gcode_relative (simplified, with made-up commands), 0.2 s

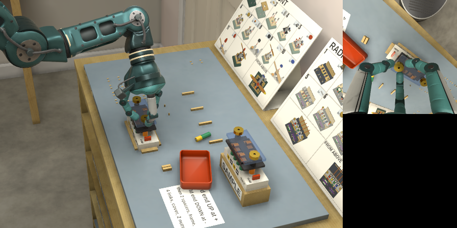R 506 -169 940, 0 0 -100, 33 94 0, 28, tips 0 -23 152, 19 11 151, -19 11 152. Base. Camera -174 -954 1737, 56 57 -61, 72 -69 2

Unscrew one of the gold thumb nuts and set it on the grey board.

G91 G1 X0.6 Y0.2 Z0.7 A0.0 B-0.2 C-23.9 S30.0
